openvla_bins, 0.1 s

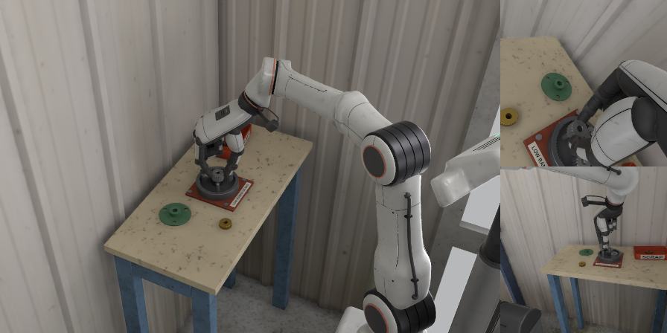R -82 11 1602, -3 77 64, -100 4 -8, 11, tips 21 43 176, 22 88 178, 10 64 89, -14 60 80, -31 60 73. Camera 1880, 2 -76 -65

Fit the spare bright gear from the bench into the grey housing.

128 128 128 128 128 128 0 128 128 128 128 128 128 128 128 128 128 128 128 128 128 128
